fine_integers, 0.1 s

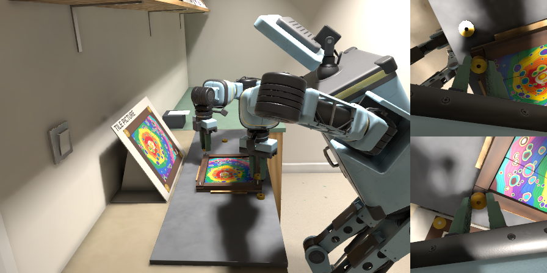R 550 -115 76, 0 0 -100, -59 81 0, 24. L 356 132 75, 0 0 -100, 86 -51 0, 24. Base. Camera 410 1130 558, 11 -94 -33, -99 -9 -5
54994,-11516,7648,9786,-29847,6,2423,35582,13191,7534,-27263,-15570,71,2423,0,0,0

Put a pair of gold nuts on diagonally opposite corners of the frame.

54992,-11516,6948,9785,-29862,14,0,35581,13191,6834,-27265,-15584,58,0,-15,7,3
